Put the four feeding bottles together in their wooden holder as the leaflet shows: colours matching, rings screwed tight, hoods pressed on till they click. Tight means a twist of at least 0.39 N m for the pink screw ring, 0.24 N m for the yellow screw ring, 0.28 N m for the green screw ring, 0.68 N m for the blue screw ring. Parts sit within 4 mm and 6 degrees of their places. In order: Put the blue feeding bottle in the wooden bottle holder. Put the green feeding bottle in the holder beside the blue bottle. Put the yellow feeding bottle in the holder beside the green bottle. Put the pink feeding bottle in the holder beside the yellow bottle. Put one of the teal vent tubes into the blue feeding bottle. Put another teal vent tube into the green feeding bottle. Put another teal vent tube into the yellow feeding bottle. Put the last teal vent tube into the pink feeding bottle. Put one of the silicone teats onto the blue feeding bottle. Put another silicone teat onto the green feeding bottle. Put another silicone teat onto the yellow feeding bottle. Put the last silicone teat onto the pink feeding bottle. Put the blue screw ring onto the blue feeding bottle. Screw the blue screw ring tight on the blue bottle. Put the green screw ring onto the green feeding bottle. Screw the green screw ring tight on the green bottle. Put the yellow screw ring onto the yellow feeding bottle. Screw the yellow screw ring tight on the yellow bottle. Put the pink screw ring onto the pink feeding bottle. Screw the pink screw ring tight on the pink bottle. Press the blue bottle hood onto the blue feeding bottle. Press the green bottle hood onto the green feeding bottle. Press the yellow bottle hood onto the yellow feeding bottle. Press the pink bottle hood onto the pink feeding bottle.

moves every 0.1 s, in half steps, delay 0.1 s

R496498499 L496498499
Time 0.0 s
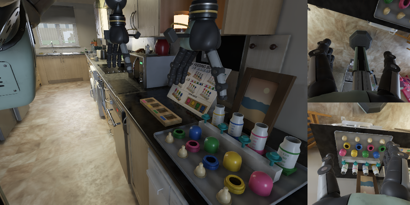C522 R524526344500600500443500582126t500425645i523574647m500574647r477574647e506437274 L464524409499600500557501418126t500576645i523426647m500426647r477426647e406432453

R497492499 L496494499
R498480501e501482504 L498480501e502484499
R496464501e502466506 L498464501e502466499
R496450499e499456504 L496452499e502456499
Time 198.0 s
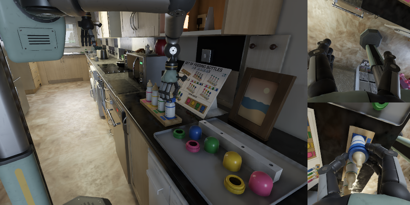C522 R517568441500600501419500442050t500465644i523523646m500533646r477522646e513473371 L393507520499600500564501423126t500576645i523426647m500426647r477426647e321429528

R497500499498590501500
R497502499498592501500
R497502497500592500500
R497502497501590502500
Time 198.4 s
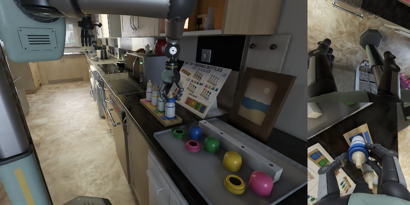C522 R517568442501600500400501506050t500465644i523523646m500533646r477522646e513476371 L393507520499600500564501423126t500576645i523426647m500426647r477426647e321429528

R497500497499590503500
R499502498498590501500
R499502498500590500500
R499500498501592502500
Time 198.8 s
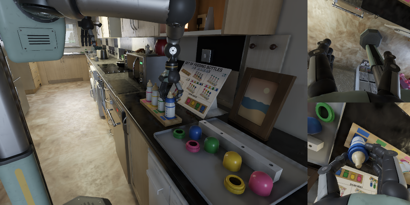C522 R517568442501600500425500566050t500465644i523523646m500533646r477522646e513480371 L393507520499600500564501423126t500576645i523426647m500426647r477426647e321429528

R499502496501590502500
R499502496498590501500
R499500496498590501500
R499500498500590500500
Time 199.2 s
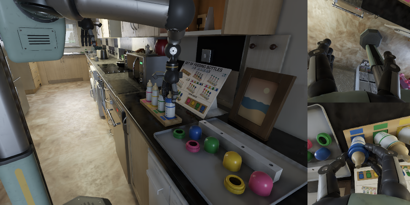C522 R518568442500600500484500599050t500465644i523523646m500533646r477522646e512483370 L393507520499600500564501423126t500576645i523426647m500426647r477426647e321429528

R499502496500590500500
R499502496498590501500
R500500494498588501500
R498500494498588501500
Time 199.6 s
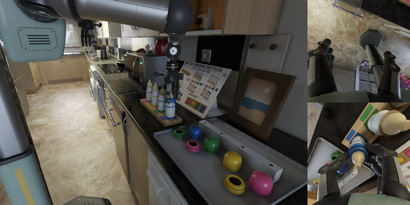C522 R518568442500600500549500587050t500465644i523523646m500533646r477522646e512484370 L393507520499600500564501423126t500576645i523426647m500426647r477426647e321429528

R498502494500590500500
R498502494500590500500
R498500494498578501500
R498500494498544501500
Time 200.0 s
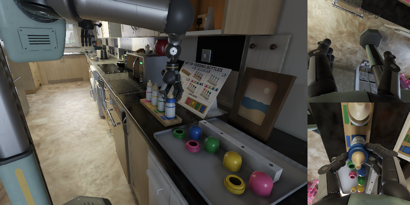C522 R518568441500600501592499538050t500465644i523523646m500533646r477522646e512484370 L393507520499600500564501423126t500576645i523426647m500426647r477426647e321429528

hold
hold
R499498496500502500500t500525493i500486496m500487498r500487496
Rt500511498i500494498m500494499r500494498e502488506
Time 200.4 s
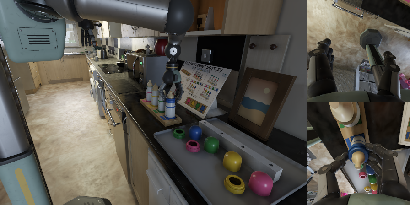C522 R518568441500600501596499527050t500465644i523523646m500533646r477522646e512484369 L393507520499600500564501423126t500576645i523426647m500426647r477426647e321429528

Rt500499500i500500501m500499500r500500501
R497498497499498503500i500501500m500501500r500501500e501488510
R497500497e501488510
R499502498500492500500t500500499i500501500m500501500r500501500e502480506
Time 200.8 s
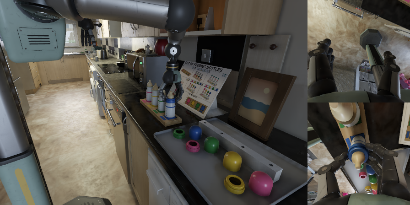C522 R518568441500600500596500527054t500463645i523525647m500534646r477523647e513481370 L393507520499600500564501423126t500576645i523426647m500426647r477426647e321429528

R500500500502454499500t500499500i500502500m500502500r500502500e504456513
R498498501502414499500t500494500i500507500m500506500r500507500e504432520
R498498501500396500500t500492500i500512499r500511499
R500498500500392500500t500495500i500512500m500503500r500513500e500474515
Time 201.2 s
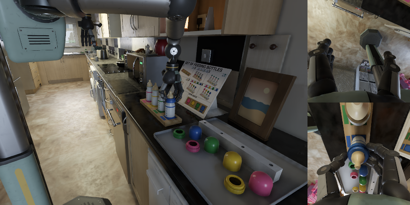C522 R518569441500600500575500566060t500461644i523529647m500538647r477527647e513470373 L393507520499600500564501423126t500576645i523426647m500426647r477426647e321429528

R498498501503392501500t500498500i500507500r500509500
R498496501502392499500t500501500m500498500e499480509
R497498499500392500500t500502500
R497498499500390500500t500503500
